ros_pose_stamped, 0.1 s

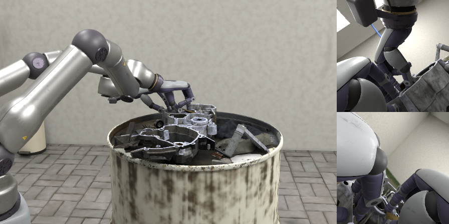R 733 -203 949, 34 -23 -91, 88 -26 40, 0, tips 17 36 137, 24 64 138, 5 37 99, -11 30 89. L 714 -127 942, 35 -63 -70, -32 62 -72, 4, tips 15 -43 136, 23 -61 138, 5 -66 138, -13 -69 134. Camera -396 -1260 1376, 68 69 -27, 71 -70 -1
right_pose: {position: {x: 0.7330, y: -0.2033, z: 0.9490}, orientation: {x: 0.791, y: 0.574, z: 0.070, w: 0.199}}
right_gripper: {position: 0.0000}
right_thumb: {thumb_x: 0.0167, thumb_y: 0.0363, thumb_z: 0.1370}
right_index: {index_x: 0.0235, index_y: 0.0636, index_z: 0.1384}
right_middle: {middle_x: 0.0055, middle_y: 0.0366, middle_z: 0.0990}
right_ring: {ring_x: -0.0109, ring_y: 0.0305, ring_z: 0.0886}
left_pose: {position: {x: 0.7143, y: -0.1269, z: 0.9422}, orientation: {x: -0.221, y: 0.895, z: -0.375, w: 0.101}}
left_gripper: {position: 0.0040}
left_thumb: {thumb_x: 0.0148, thumb_y: -0.0429, thumb_z: 0.1357}
left_index: {index_x: 0.0233, index_y: -0.0610, index_z: 0.1379}
left_middle: {middle_x: 0.0055, middle_y: -0.0657, middle_z: 0.1385}
left_ring: {ring_x: -0.0134, ring_y: -0.0695, ring_z: 0.1335}

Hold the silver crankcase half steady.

right_pose: {position: {x: 0.7310, y: -0.2034, z: 0.9506}, orientation: {x: 0.791, y: 0.574, z: 0.070, w: 0.199}}
right_gripper: {position: 0.0001}
right_thumb: {thumb_x: 0.0167, thumb_y: 0.0413, thumb_z: 0.1370}
right_index: {index_x: 0.0235, index_y: 0.0579, index_z: 0.1382}
right_middle: {middle_x: 0.0055, middle_y: 0.0369, middle_z: 0.0986}
right_ring: {ring_x: -0.0109, ring_y: 0.0308, ring_z: 0.0884}
left_pose: {position: {x: 0.7149, y: -0.1276, z: 0.9402}, orientation: {x: -0.224, y: 0.892, z: -0.379, w: 0.098}}
left_gripper: {position: 0.0000}
left_thumb: {thumb_x: 0.0209, thumb_y: -0.0704, thumb_z: 0.1230}
left_index: {index_x: 0.0223, index_y: -0.0432, index_z: 0.1302}
left_middle: {middle_x: 0.0055, middle_y: -0.0539, middle_z: 0.1325}
left_ring: {ring_x: -0.0134, ring_y: -0.0634, ring_z: 0.1316}
